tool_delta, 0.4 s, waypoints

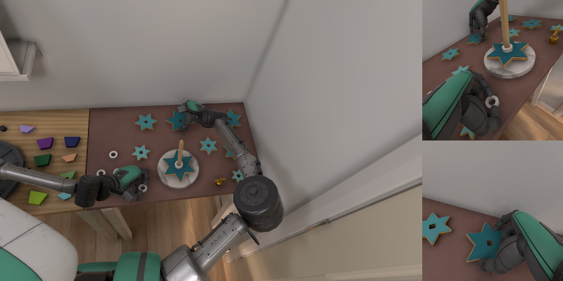R 17 833 558, -41 91 -2, -4 0 100, 40, tips 16 9 125, 15 85 125, 6 43 68, -10 40 60, -21 40 54. L -89 848 289, 38 92 -12, -30 0 -95, 10, tips 18 -29 107, 19 -63 108, 6 -45 63, -10 -43 56, -22 -41 51. Base. Camera 1667, 13 86 50, 99 -15 0

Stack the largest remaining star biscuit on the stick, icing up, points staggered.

R530470437512500472485t499514499i501486499m500500496r500501497l500501498 L499499501500501501490t498496497i501508497m500500500r500500500l500500500 B501500500
